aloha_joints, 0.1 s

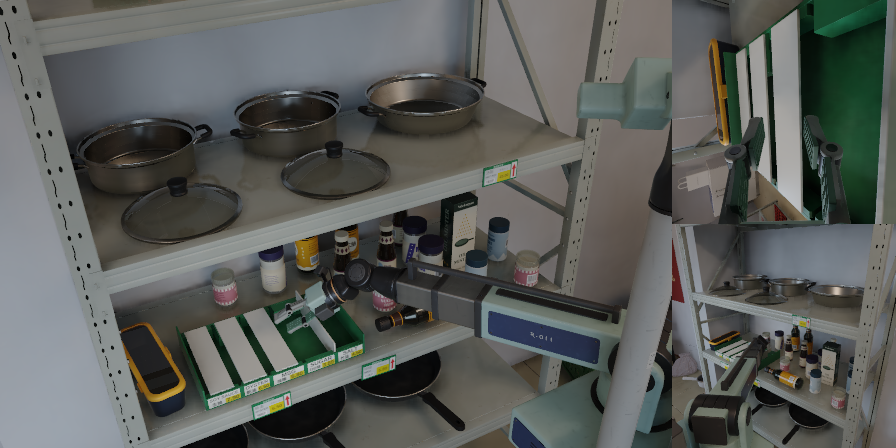R joints -31 86 80 72 43 -43 22, 653 488 72, 35 76 -55, -1 -58 -81, 39. Torso joints 628. Base. Camera -533 889 1075, 78 -36 -51, -44 -89 -5
[-0.543, 1.504, 0.080, 0.072, 0.753, -0.754, 0.376, 0.41, 0.628, 0.000, 0.000, 0.000]

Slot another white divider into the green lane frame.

[-0.547, 1.487, 0.081, 0.073, 0.781, -0.735, 0.357, 0.41, 0.628, 0.000, 0.000, 0.000]
